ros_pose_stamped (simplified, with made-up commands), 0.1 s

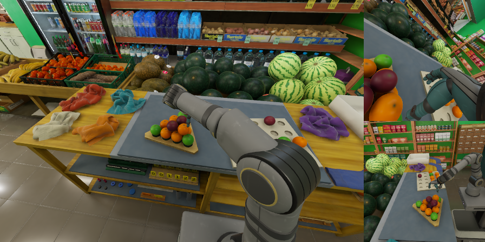R 483 178 151, 5 -4 -100, 78 -62 6, 73, tips 13 -4 105, 17 82 105, 3 82 106. Base. Camera 21 171 577, 72 10 -69, 14 -99 0
pose: {position: {x: 0.4826, y: 0.1775, z: 0.1506}, orientation: {x: 0.900, y: 0.434, z: 0.012, w: 0.028}}
gripper: {position: 0.0733}
thumb: {thumb_x: 0.0125, thumb_y: -0.0038, thumb_z: 0.1046}
index: {index_x: 0.0175, index_y: 0.0823, index_z: 0.1054}
middle: {middle_x: 0.0033, middle_y: 0.0821, middle_z: 0.1056}
base: {forward: 0.0000, left: 0.0000, turn_left: 0.000}

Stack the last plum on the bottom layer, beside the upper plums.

pose: {position: {x: 0.5103, y: 0.1043, z: 0.1574}, orientation: {x: 0.906, y: 0.422, z: 0.018, w: 0.040}}
gripper: {position: 0.0734}
thumb: {thumb_x: 0.0128, thumb_y: -0.0044, thumb_z: 0.1045}
index: {index_x: 0.0174, index_y: 0.0822, index_z: 0.1054}
middle: {middle_x: 0.0033, middle_y: 0.0823, middle_z: 0.1056}
base: {forward: -0.0001, left: 0.0000, turn_left: 0.000}
